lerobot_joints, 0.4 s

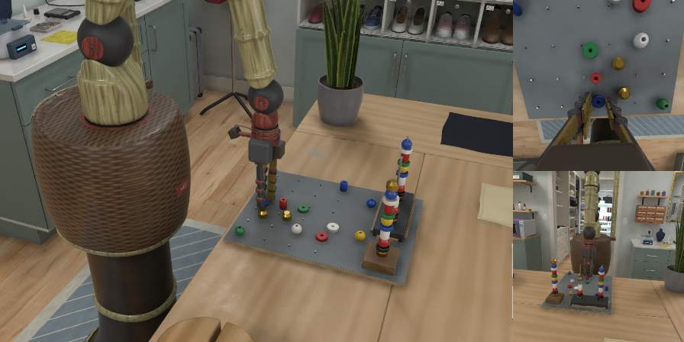R joints -5 12 47 109 0 12 5, 414 36 37, -1 0 -100, -1 -100 0, 28. Torso joints 378. Base. Camera 800 -1042 833, -30 79 -53, 94 35 0
{"j1.pos": -5.2, "j2.pos": 11.9, "j3.pos": 47.0, "j4.pos": 109.0, "j5.pos": 0.5, "j6.pos": 12.5, "j7.pos": 5.4, "grip.pos": 21, "t1.pos": 377.8, "forward.pos": 0.0, "left.pos": 0.0, "turn_left.pos": 0.0}

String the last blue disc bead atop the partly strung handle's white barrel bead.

{"j1.pos": -5.1, "j2.pos": 10.6, "j3.pos": 46.6, "j4.pos": 110.0, "j5.pos": 0.8, "j6.pos": 13.0, "j7.pos": 5.0, "grip.pos": 13, "t1.pos": 377.8, "forward.pos": 0.1, "left.pos": 0.0, "turn_left.pos": 0.0}
